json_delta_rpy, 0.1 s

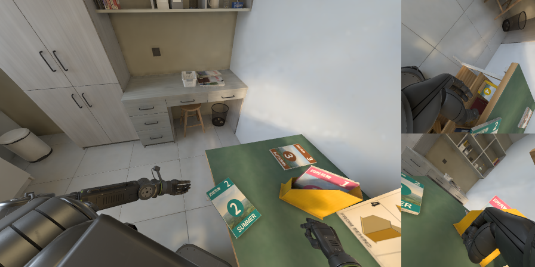R 361 -267 73, 42 14 -90, 85 28 44, 0, tips 18 37 68, 15 39 104, 5 36 62, -9 33 56, -19 32 50. L 382 199 13, 52 -86 -2, -25 -17 95, 24, tips 13 -21 104, 18 -57 105, 3 -57 106, -10 -58 102, -23 -60 91. Base. Head 22 44. Camera 127 31 641, 66 27 -70, 37 -93 0

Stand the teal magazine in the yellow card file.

{"right": {"position": {"x": -0.3, "y": -0.2, "z": 0.0}}, "left": {"position": {"x": -12.1, "y": -16.0, "z": -2.4}, "rotation": {"roll": -2.1, "pitch": 3.1, "yaw": 0.4}, "grip": 0.30}}
